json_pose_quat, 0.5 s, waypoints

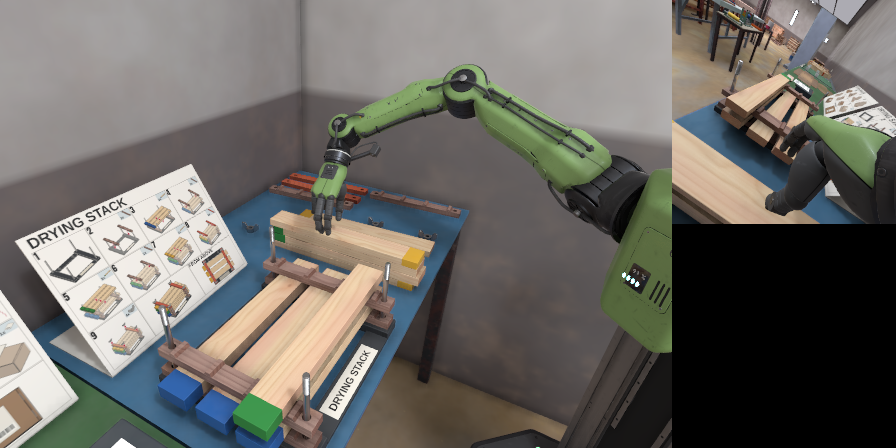R 501 -467 132, 0 7 -100, 62 78 5, 63, tips 15 8 124, 24 86 125, 7 85 125, -10 41 66. Base. Camera 706 351 609, -22 -84 -50, -97 24 3
{"arm": {"position": [0.501, -0.467, 0.132], "rotation": [0.011, -0.329, -0.944, -0.033], "gripper": 0.063, "thumb": [0.015, 0.008, 0.124], "index": [0.024, 0.086, 0.125], "middle": [0.007, 0.085, 0.125], "ring": [-0.010, 0.041, 0.066]}, "base": [0.000, 0.000, 0.000]}

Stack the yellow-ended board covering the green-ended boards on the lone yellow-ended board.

{"arm": {"position": [0.498, -0.468, 0.133], "rotation": [0.009, -0.329, -0.944, -0.034], "thumb": [0.015, 0.007, 0.124]}, "base": [-0.014, 0.000, -0.043]}
